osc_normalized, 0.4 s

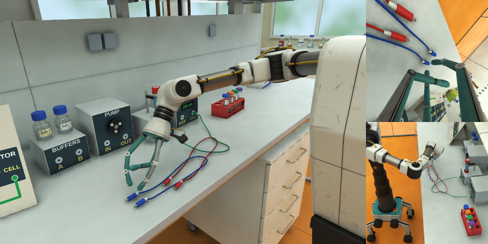R 489 142 36, -18 62 -77, -22 74 64, 50, tips 0 53 154, 17 10 200, -17 10 200. Camera -66 409 476, 72 -58 -38, -64 -77 -4

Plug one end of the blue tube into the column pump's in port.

[0.011, -0.007, -0.125, 0.002, 0.002, -0.066, 0.43, 0.000, 0.000, 0.000, 0.000, 0.000, 0.000, 0.000, 0.000, 0.000]
